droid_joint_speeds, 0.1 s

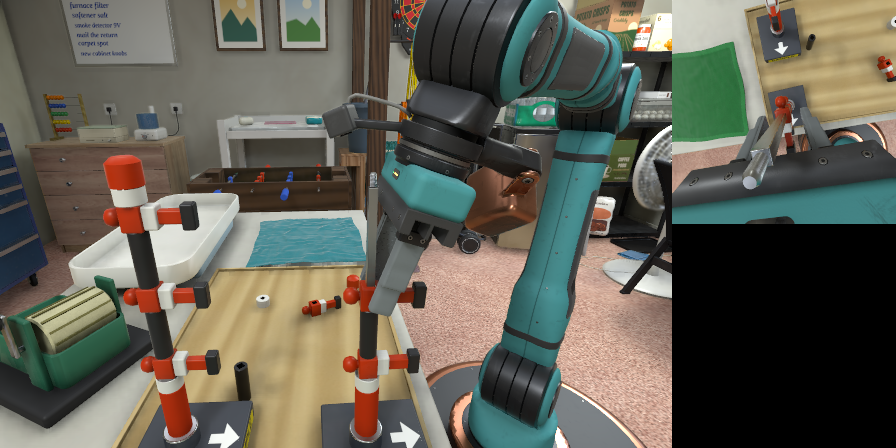R joints -35 -17 107 -13 77 -136, 472 227 242, 32 -4 -95, -13 -99 0, 45. Camera 572 512 417, -19 -92 -35, -98 20 -1

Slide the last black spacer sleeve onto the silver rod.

[-0.02, -0.09, 0.03, 0.00, 0.06, 0.00, 0.59]
